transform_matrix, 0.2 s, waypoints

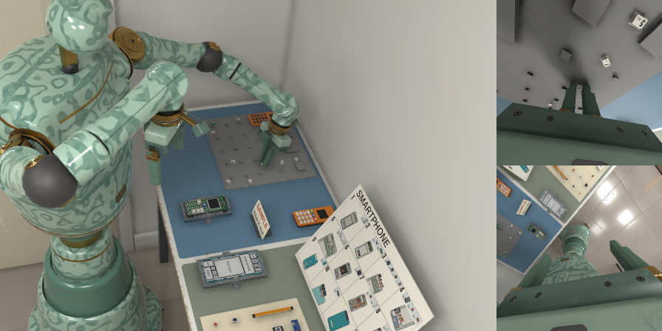R 348 -138 510, 0 0 -100, 0 -100 0, 110. L 427 456 20, -19 -23 -96, 78 -63 0, 12. Base. Camera 761 -1052 1465, -18 70 -69, 95 31 7
right matrix: 1.000 0.001 -0.005 0.348 0.001 -1.000 -0.003 -0.138 -0.005 0.002 -1.000 0.510; gripper: 0.110
left matrix: 0.599 0.779 -0.185 0.427 0.745 -0.627 -0.229 0.456 -0.294 -0.001 -0.956 0.020; gripper: 0.012
base: 0.000 0.000 0.000

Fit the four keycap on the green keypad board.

right matrix: 1.000 0.001 -0.005 0.347 0.001 -1.000 -0.002 -0.138 -0.005 0.002 -1.000 0.510
left matrix: 0.593 0.784 -0.184 0.427 0.749 -0.621 -0.230 0.456 -0.295 -0.002 -0.956 0.021; gripper: 0.007
